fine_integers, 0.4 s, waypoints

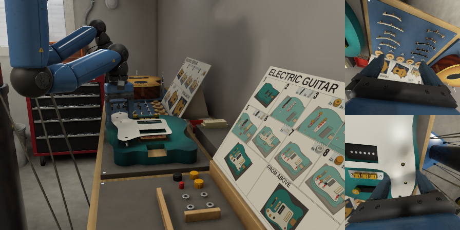R 301 -42 961, 0 0 -100, -99 -13 0, 69. L 352 286 1065, 37 0 -93, 0 100 0, 94. Base. Camera 151 -1036 1260, 32 90 -28, 94 -33 1
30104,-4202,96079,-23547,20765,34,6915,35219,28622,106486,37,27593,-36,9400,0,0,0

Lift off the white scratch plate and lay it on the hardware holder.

30116,-4195,97718,-23441,20899,-25,5405,35208,28629,106418,36,27624,-41,9400,-17,-13,2
